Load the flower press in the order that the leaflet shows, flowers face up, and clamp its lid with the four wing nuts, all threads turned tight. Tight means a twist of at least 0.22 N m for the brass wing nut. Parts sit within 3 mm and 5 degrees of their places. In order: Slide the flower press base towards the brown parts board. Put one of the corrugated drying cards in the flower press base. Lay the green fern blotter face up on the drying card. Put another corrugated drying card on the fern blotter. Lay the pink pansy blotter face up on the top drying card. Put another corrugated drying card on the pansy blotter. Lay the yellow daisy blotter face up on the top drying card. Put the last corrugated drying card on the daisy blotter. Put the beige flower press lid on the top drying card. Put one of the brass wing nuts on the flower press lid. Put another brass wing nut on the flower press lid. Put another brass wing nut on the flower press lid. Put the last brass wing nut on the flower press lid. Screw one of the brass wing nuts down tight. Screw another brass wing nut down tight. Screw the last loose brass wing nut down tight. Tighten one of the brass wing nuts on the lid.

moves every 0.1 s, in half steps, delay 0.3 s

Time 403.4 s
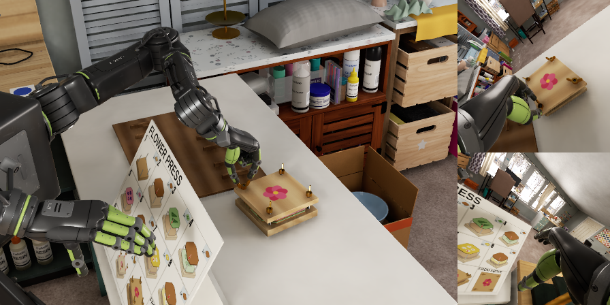C533 R456651419543590503590457505096t515488623i521606624m504607625r487607622l472605602e352620370 L507695531500600499420499440010t515471625i515436625m507456575r490460566l479461559e463640590

L496498501501494502500
L496498501
hold
hold
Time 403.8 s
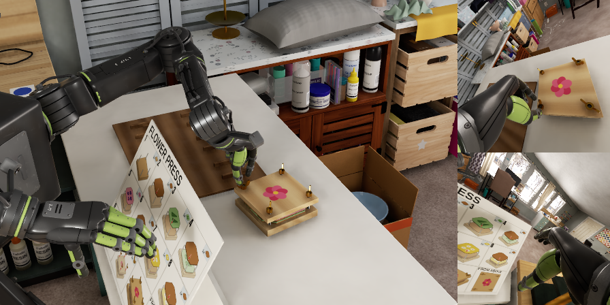C533 R456651419543590503590457505096t515488623i521606624m504607625r487607622l472605602e352620370 L507695531500600500445500416010t515471625i515436625m507456575r490460566l479461559e468638582

hold
hold
hold
L498514501
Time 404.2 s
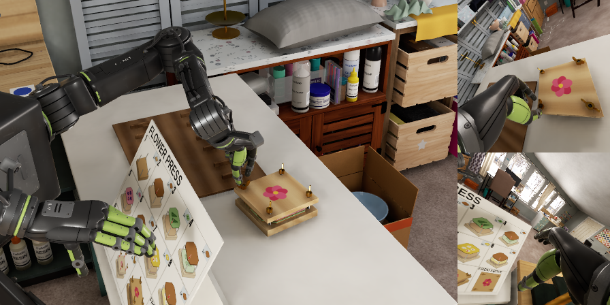C533 R456651419543590503590457505096t515488623i521606624m504607625r487607622l472605602e352621370 L507695531500600500445500416010t515471625i515436625m507456575r490460566l479461559e468638582

L499528503500508500500
L499522503500546500500e481510532
L498508501499588498500e455512566
L496500499497608499500i500500501
L495500497498612501500
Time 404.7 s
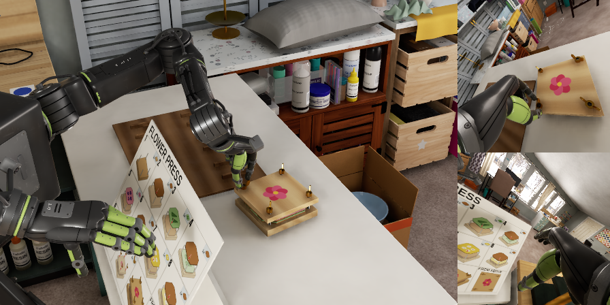C533 R456651419543590503590457505096t515488623i521606624m504607625r487607622l472605602e352620370 L507699531499600500434500425011t515471625i515435625m507456575r490460566l479461559e467639584

L497498497500608500500t499499499
L497498499497604499500i500502499
L499498498497596499500i500503499
L499498498497590499500t499500500
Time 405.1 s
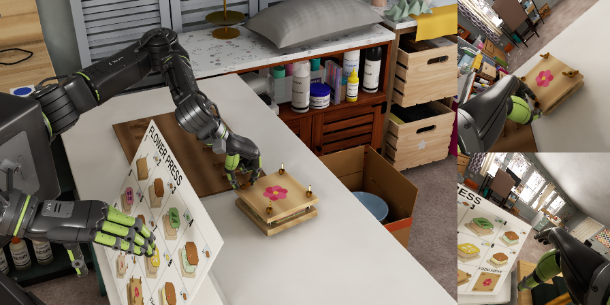C533 R456651419543590503590457505096t515488623i521606624m504607625r487607622l472605602e352621370 L506700531499600501400499495011t516471625i515433626m507456575r490460566l479461559e453647601

L499498498497586499500i500503500
L500496500497584499500
L500498500500584500500
L500498500500584500500i501503499
